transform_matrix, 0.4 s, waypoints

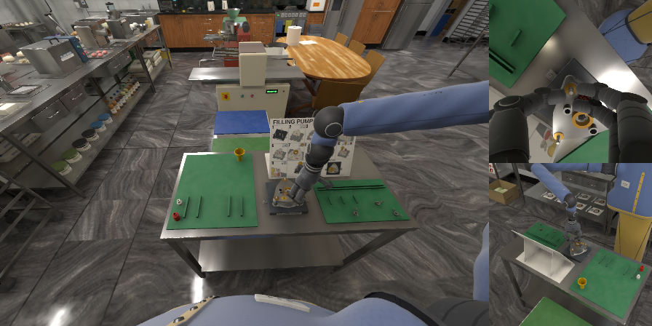R 534 -261 76, -1 0 -100, -65 76 1, 12, tips 0 -18 158, 15 18 160, -15 14 159. Base. Camera 136 -10 717, 68 -2 -73, -3 -100 0
matrix: -0.762 -0.647 -0.013 0.534 -0.648 0.762 0.004 -0.261 0.007 0.011 -1.000 0.076; gripper: 0.012; thumb: 0.000 -0.018 0.158; index: 0.015 0.018 0.160; middle: -0.015 0.014 0.159
base: 0.000 0.000 0.000

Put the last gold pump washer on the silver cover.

matrix: -0.762 -0.647 -0.013 0.533 -0.647 0.762 0.004 -0.261 0.007 0.011 -1.000 0.075; index: 0.015 0.016 0.160; middle: -0.015 0.016 0.160
